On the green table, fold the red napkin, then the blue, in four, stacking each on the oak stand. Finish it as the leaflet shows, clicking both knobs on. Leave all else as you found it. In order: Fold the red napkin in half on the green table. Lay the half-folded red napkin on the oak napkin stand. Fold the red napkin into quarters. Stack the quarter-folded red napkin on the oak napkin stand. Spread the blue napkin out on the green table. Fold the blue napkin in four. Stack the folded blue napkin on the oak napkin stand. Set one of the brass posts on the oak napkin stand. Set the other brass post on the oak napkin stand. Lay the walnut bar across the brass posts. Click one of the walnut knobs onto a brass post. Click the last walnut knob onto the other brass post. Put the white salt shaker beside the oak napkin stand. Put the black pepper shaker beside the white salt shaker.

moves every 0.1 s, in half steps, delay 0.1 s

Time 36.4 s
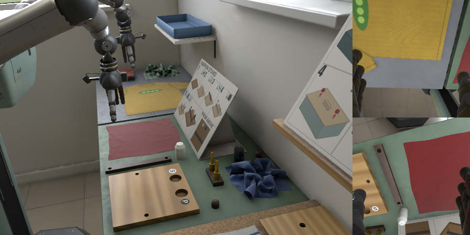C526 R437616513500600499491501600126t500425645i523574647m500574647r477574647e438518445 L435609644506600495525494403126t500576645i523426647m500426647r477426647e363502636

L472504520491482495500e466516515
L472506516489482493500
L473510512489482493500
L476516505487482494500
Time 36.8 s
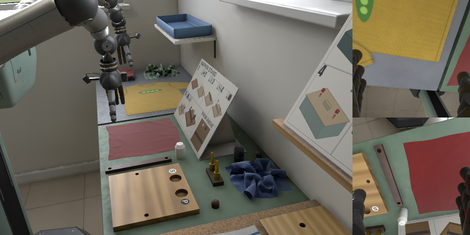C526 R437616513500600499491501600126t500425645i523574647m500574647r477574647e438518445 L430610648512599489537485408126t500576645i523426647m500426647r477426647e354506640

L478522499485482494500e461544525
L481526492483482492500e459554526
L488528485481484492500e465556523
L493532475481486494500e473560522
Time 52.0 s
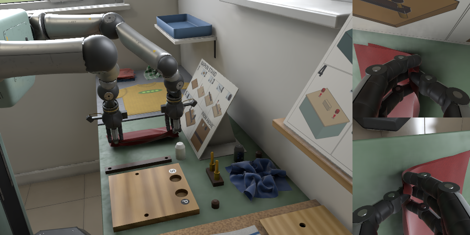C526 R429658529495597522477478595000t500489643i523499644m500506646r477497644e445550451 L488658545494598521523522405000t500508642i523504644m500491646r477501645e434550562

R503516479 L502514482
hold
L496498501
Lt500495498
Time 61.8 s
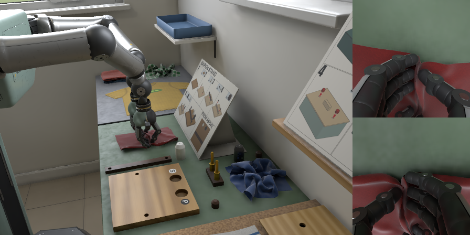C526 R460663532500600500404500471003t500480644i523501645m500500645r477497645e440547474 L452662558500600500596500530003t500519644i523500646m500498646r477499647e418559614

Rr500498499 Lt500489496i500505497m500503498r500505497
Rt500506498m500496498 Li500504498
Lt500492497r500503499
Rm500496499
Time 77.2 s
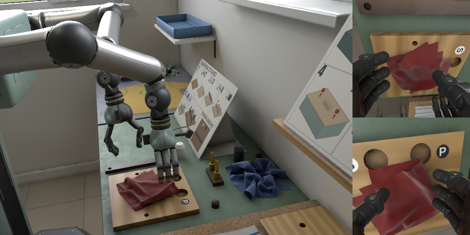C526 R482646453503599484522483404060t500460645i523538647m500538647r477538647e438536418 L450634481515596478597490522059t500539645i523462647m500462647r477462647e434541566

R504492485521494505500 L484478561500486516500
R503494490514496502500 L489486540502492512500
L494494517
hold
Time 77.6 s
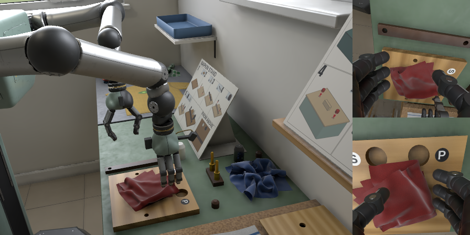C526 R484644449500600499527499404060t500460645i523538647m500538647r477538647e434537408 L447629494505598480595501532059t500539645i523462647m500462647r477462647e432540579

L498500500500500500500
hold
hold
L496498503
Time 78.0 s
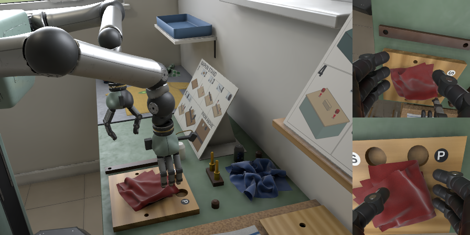C526 R484644449501600500527500404060t500460645i523538647m500538647r477538647e433537407 L447629494505598480595502532059t500539645i523462647m500462647r477462647e432540579

R494500503500500502500 L496500503
hold
hold
hold
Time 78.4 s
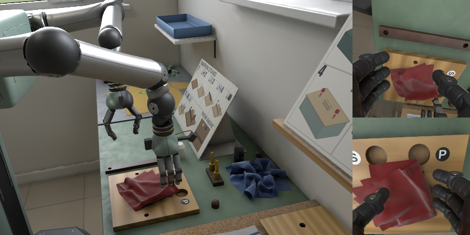C526 R483645449500600500527500404060t500460645i523538647m500538647r477538647e434537407 L447629494505598480595502532059t500539645i523462647m500462647r477462647e432540579

R499510508500474498500t500503500i500497500m500497500r500497500
R498526512500448498500t500505500i500495500m500495500r500495500
R497538510500454500500m500495500
R499540508500474500500t500505500i500495500m500495500r500495500
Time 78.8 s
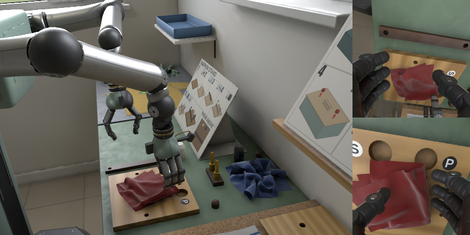C526 R483649451500600500549500413054t500463645i523535647m500535647r477535647e435537409 L447629494505598480595502532059t500539645i523462647m500462647r477462647e432540579

R497536504t500505500i500496500m500496500r500496500
R496528501t500503500i500498500m500498500r500498500
R496516501500500500500t500501500i500499500m500499500r500499500
R498504502t500501500i500499500m500499500r500499500
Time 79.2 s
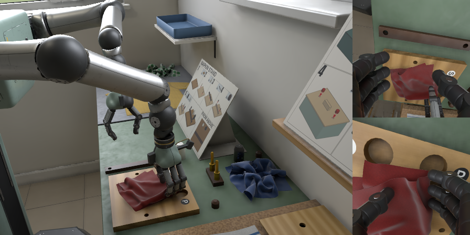C526 R483656451500600500555500417046t500467645i523531647m500531647r477531647e436542411 L447629494505598480595502532059t500539645i523462647m500462647r477462647e432540579

Rt500506499i500497499m500497499r500497499
Rt500510498i500495499m500495499r500495499
Rt500511498i500494499m500494499r500494499
Rt500506499
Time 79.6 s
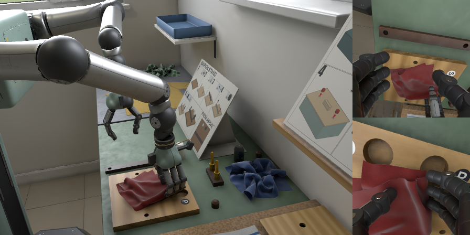C526 R483656451500600500555500417037t500473644i523528646m500528646r477528646e436542412 L447629494505598480595502532059t500539645i523462647m500462647r477462647e432540579

Rt500494502i500503501m500503501r500503501
R498496500t500492502
hold
hold
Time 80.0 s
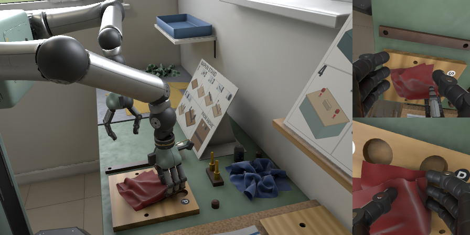C526 R483656451500600500555500417040t500471645i523529647m500529647r477529647e436542412 L447629494505598480595502532059t500539645i523462647m500462647r477462647e432540579

hold
Rt500504500i500497500m500496500r500497500
Rt500505500i500495500m500495500r500495500
Rt500505500i500495500m500495500r500495500
Rt500505500i500495500m500495500r500495500
Rt500505500i500495500m500495500r500495500
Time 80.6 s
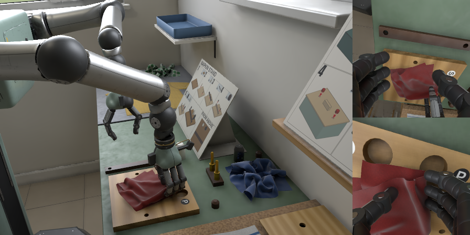C526 R483656451500600500555500417035t500473645i523526647m500525647r477526647e436542412 L447629494505598480595502532059t500539645i523462647m500462647r477462647e432540579

Rt500505500i500495500m500495500r500495500
Rt500505500i500495500m500495500r500495500
Rt500505500i500495500m500495500r500495500
Rt500505500i500495500m500495500r500495500
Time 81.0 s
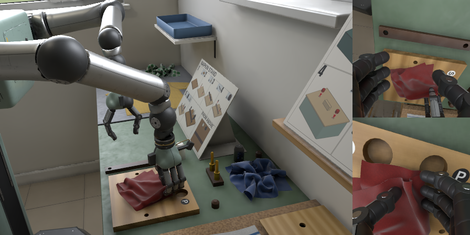C526 R483656451500600500555500417024t500478645i523520647m500520647r477520647e436542412 L447629494505598480595502532059t500539645i523462647m500462647r477462647e432540579

Rt500505500i500495500m500495500r500495500
Rt500505500i500495500m500495500r500495500
Rt500505500i500495500m500495500r500495500
Rt500505500i500495500m500495500r500495500
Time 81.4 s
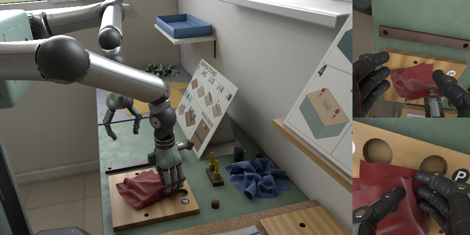C526 R483656451500600500555500417012t500484645i523514647m500514647r477514647e436542412 L447629494505598480595502532059t500539645i523462647m500462647r477462647e432540579

Rt500505500i500495500m500495500r500495500
Rt500505500i500495500m500494500r500494500
Rt500505500i500495500m500494500r500494500
Rt500505500i500494500m500494500r500494500
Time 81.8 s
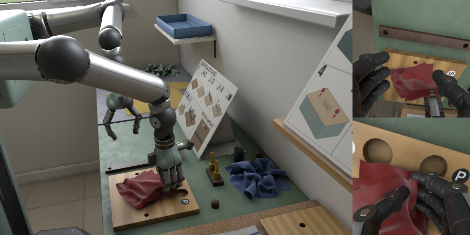C526 R483656451500600500555500417002t500489645i523509647m500508647r477509647e436542412 L447629494505598480595502532059t500539645i523462647m500462647r477462647e432540579

Rt500506499i500494499m500493499r500494499
Rt500505499i500494500m500495499r500495500
Rt500507497i500498499m500494497r500497499
R498500502t500512495i500497498m500491496r500496498
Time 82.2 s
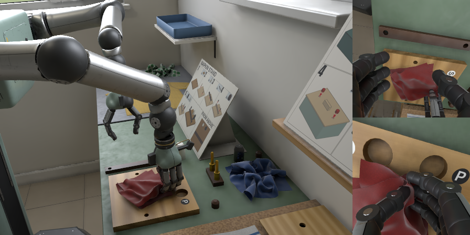C526 R483656451500600500555500417000t500490647i523502647m500507649r477502647e436542412 L447629494505598480595502532059t500539645i523462647m500462647r477462647e432540579

Rt500515493i500496497m500489495r500495497
hold
hold
R498500500
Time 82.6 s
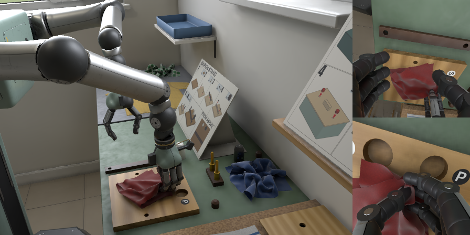C526 R483656451500600500555500417000t500491646i523498644m500509648r477498645e436542412 L447629494505598480595502532059t500539645i523462647m500462647r477462647e432540579

Ri500499500
hold
R498500500
hold
hold
hold
hold
hold
hold
R496500503
hold
hold
R498500500
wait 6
R496488503500502498500 L494494517t500497500i500503500m500503500r500503500
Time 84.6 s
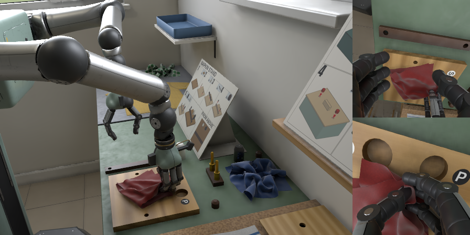C526 R483657451500600500555500417000t500492646i523497644m500509648r477498644e436542412 L447629494505598480595502532059t500539645i523462647m500462647r477462647e432540579

R494476503500504498500 L493490535502498500500t500495500i500505500m500505500r500505500
R493462505501506496500 L491486552502496498500t500498500i500501500m500501500r500501500
R491454505501508496500 L486482560502496498500t500494499i500503500m500503499r500503500
R489446506501510496500 L483478571502494498500t500498500m500502500
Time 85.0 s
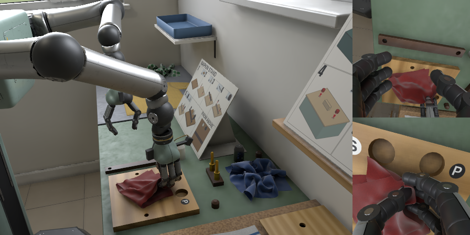C526 R483651452502600501552499415000t500492646i523497644m500509648r477497644e435540409 L445628502506598481594501534053t500536645i523465647m500465647r477465647e431539584

R489442506501510496500 L484478579504494497500t500496500m500503500
R491438505501510496500 L485478585504494499500t500501500m500501500
R489438506501510496500 L483478583504494499500t500501500e465474569
R489436508501510496500 L483478585504494497500e458458562
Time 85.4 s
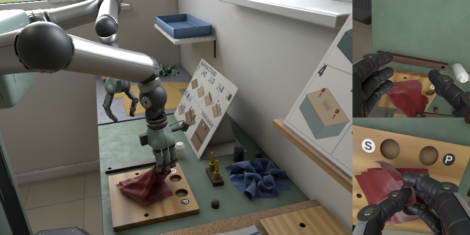C526 R481639453506600502546499411000t500492646i523497644m500509648r477497644e431534405 L442623519508598483592499538048t500534645i523466647m500468647r477467647e426536599

R489434508503512494500 L483478583502494498500e452464565
R489426508507524491500 L484480577496494497500e444490580
R489418508511534489500 L485484571489494495500e433508591
R487414510513536488500 L485486569485492494500
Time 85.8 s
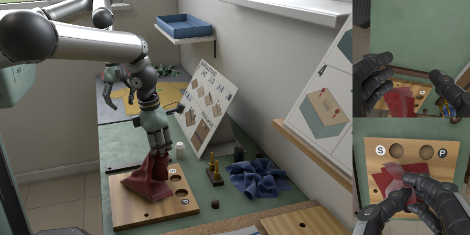C526 R479624454512599504532500405000t500492646i523497644m500509648r477497644e426527399 L439619537511598482591497542049t500534645i523467647m500468647r477467647e415530616

R487412512513538488500 L485486569485490492500
R487412512513538488500 L487486566485492492500e410538580
R489412511515538488500 L487486566483492492500
R489414511515538488500e474470489 L486488564483492494500
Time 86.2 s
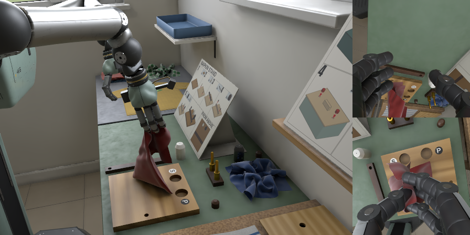C526 R477604457524597509504508400000t500492646i523497644m500509649r477497644e419522393 L437616551518594471587498548049t500534645i523467647m500468647r477467647e396535636

R490414513513538488500e474454499 L486488562485492494500
R487416522513540488500e477448509 L488488560485492492500
R486422534515542488500e486452518 L489488558483492490500
R488430548519540493500e490446530 L490492548485494492500
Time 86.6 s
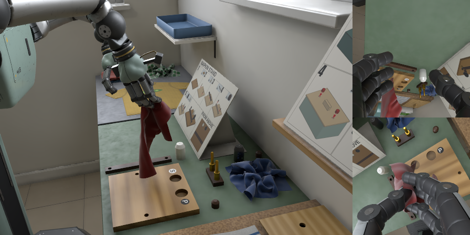C526 R475586461536593510476519405000t500492646i523497644m500509649r477497644e412513391 L434613564526589461584499554049t500535645i523467647m500467647r477467647e372543648

R488440562522540499500e499450538 L493494537487496492500
R487454570522538501500e512464545 L495496527489500493500
R488466576523534503500e520474548 L497496523489500493500
R488472580523532503500e521476552 L498496518489500493500
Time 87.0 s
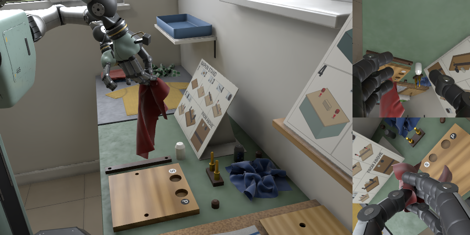C526 R473574475541590513451534420000t500492646i523497644m500509649r477497644e412503399 L433612572531583453583500556049t500535645i523467647m500467647r477467647e354548652

R486472580521532503500 L496498517489500493500
R484472581520532501500 L496498515489500493500
R486472580522532501500 L496496515491500493500
R486472580523532503500 L498496514491500493500
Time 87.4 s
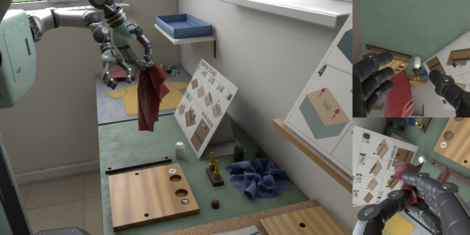C526 R471568493543589517433544440000t500492645i523497644m500509649r477497644e416498410 L433612576535577447583501556049t500535645i523467647m500467647r477467647e344551652

R486472578523532503500 L500498512491500493500
R488474574520530501500 L498498512491500493500
R489476568518528502500e506482560 L495498511491500493500
R489480556516522502500 L497496508493500493500
